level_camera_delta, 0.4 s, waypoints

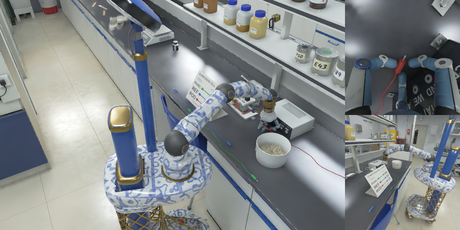R 504 1192 1332, 10 99 6, 87 -12 48, 28, tips 0 -21 132, 20 11 132, -20 11 132. Base. Camera 2022, -3 62 78, 100 5 0

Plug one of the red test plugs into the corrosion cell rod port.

R501503500500500500492t500503501i496498500m504498500 B500500500
